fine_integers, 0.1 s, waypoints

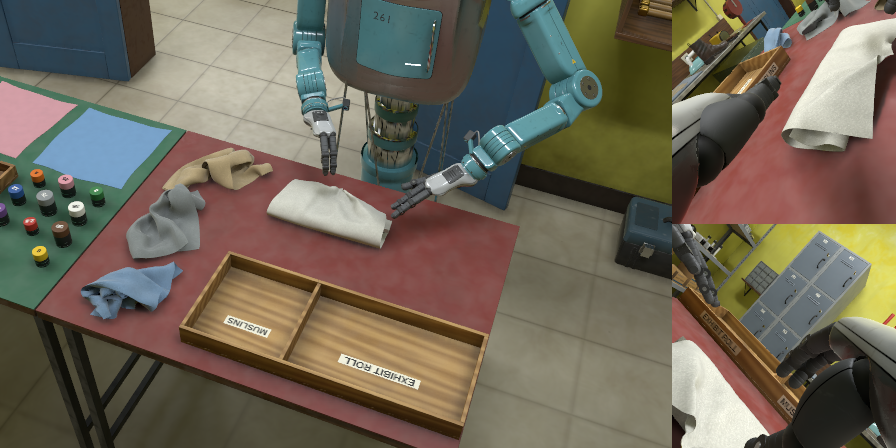R 455 -68 865, 53 27 -80, 73 34 60, 61, tips 15 9 125, 21 85 125, 4 85 125. L 477 180 835, 3 -21 -98, -71 68 -17, 29, tips 56 -104 74, 27 -141 100, 4 -153 102. Base. Camera 1761 282 2025, -69 -17 -70, -29 95 6
45459,-6823,86469,14494,22944,7750,6102,1470,909,12460,2118,8517,12546,369,8506,12541,47739,18027,83530,11915,-28291,3186,2866,5564,-10356,7437,2680,-14110,10006,417,-15334,10209,0,0,0

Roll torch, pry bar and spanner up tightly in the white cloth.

46479,-7075,86354,15885,22658,8030,7066,1468,253,12462,2119,9073,12547,368,9061,12541,48926,14319,85646,14318,-26403,3508,2903,5597,-10423,7430,2671,-14404,9562,314,-15350,10181,-23,1,0
